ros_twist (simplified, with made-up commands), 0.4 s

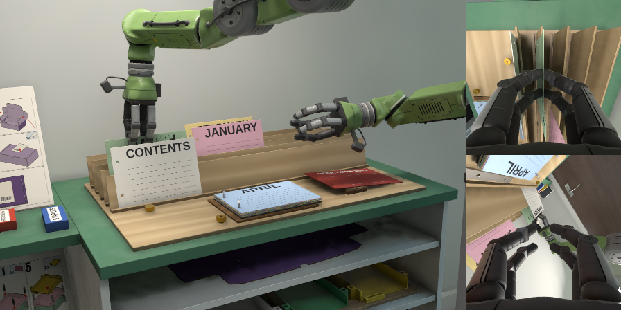R 451 110 982, 20 98 -9, -78 21 58, 20, tips 18 -18 146, 18 18 147, -18 18 147, -18 -18 147. L 593 459 963, -6 12 -99, 100 -2 -6, 0, tips 18 4 146, 18 -7 146, -18 -6 145, -18 5 146. Base. Camera -649 799 1257, 88 -41 -25, -43 -90 -3

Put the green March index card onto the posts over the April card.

right_twist: {linear: {x: 0.006, y: -0.002, z: 0.008}, angular: {x: -0.08, y: -0.54, z: 0.19}}
right_gripper: {position: 0.020}
right_thumb: {thumb_x: 0.000, thumb_y: 0.000, thumb_z: 0.000}
right_index: {index_x: 0.000, index_y: 0.000, index_z: 0.000}
right_middle: {middle_x: 0.000, middle_y: 0.000, middle_z: 0.000}
right_ring: {ring_x: 0.000, ring_y: 0.000, ring_z: 0.000}
left_twist: {linear: {x: -0.002, y: -0.001, z: 0.163}, angular: {x: 0.00, y: 0.00, z: 0.00}}
left_gripper: {position: 0.000}
left_thumb: {thumb_x: 0.000, thumb_y: -0.005, thumb_z: -0.007}
left_index: {index_x: 0.000, index_y: 0.007, index_z: -0.012}
left_middle: {middle_x: 0.000, middle_y: 0.006, middle_z: -0.007}
left_ring: {ring_x: 0.000, ring_y: -0.007, ring_z: -0.007}
cmd_vel: {linear: {x: 0.000, y: 0.000}, angular: {z: 0.000}}
